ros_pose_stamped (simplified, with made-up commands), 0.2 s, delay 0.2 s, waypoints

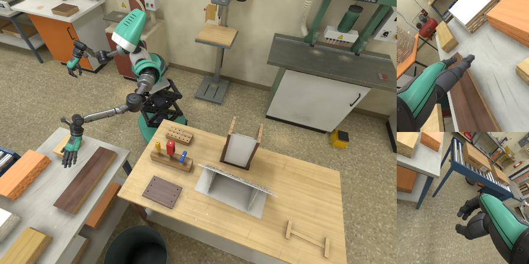R 537 -82 225, 4 0 -100, 95 31 3, 16, tips 15 31 125, 24 62 126, 6 62 125, -10 40 66, -21 39 59. L 646 588 164, 0 -1 -100, -75 -66 0, 42, tips 74 -86 84, 26 -138 103, 4 -148 108, -16 -137 106, -36 -115 94. Base. Camera 312 1447 1209, -29 -53 -80, -89 45 3
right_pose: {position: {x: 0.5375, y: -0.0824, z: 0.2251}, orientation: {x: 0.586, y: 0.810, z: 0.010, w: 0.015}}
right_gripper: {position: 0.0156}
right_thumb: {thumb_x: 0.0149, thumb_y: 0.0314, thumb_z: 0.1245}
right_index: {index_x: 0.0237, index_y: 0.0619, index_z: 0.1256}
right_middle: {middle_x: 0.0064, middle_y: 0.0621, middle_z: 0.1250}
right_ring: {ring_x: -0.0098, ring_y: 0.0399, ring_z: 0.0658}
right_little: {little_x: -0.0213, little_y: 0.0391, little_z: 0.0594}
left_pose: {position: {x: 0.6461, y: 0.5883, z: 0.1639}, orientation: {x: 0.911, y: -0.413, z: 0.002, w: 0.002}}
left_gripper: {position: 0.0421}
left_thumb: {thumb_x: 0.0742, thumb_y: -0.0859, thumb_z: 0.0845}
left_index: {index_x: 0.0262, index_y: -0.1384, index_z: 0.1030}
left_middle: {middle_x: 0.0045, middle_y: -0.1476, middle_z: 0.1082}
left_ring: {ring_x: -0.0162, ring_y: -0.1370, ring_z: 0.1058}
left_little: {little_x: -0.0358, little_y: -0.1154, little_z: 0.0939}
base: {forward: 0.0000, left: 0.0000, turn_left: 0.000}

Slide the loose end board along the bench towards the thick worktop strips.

right_pose: {position: {x: 0.5379, y: -0.0827, z: 0.2250}, orientation: {x: 0.585, y: 0.811, z: 0.010, w: 0.015}}
right_gripper: {position: 0.0164}
right_thumb: {thumb_x: 0.0149, thumb_y: 0.0308, thumb_z: 0.1244}
right_middle: {middle_x: 0.0064, middle_y: 0.0624, middle_z: 0.1249}
right_ring: {ring_x: -0.0099, ring_y: 0.0398, ring_z: 0.0658}
right_little: {little_x: -0.0214, little_y: 0.0395, little_z: 0.0598}
left_pose: {position: {x: 0.6465, y: 0.5883, z: 0.1637}, orientation: {x: 0.912, y: -0.410, z: 0.004, w: 0.006}}
left_gripper: {position: 0.0049}
left_thumb: {thumb_x: 0.0543, thumb_y: -0.0834, thumb_z: 0.0870}
left_index: {index_x: 0.0172, index_y: -0.0948, index_z: 0.1276}
left_middle: {middle_x: 0.0033, middle_y: -0.0917, middle_z: 0.1255}
left_ring: {ring_x: -0.0159, ring_y: -0.1023, ring_z: 0.1209}
left_little: {little_x: -0.0378, little_y: -0.1050, little_z: 0.0991}
base: {forward: 0.0000, left: -0.0002, turn_left: 0.000}
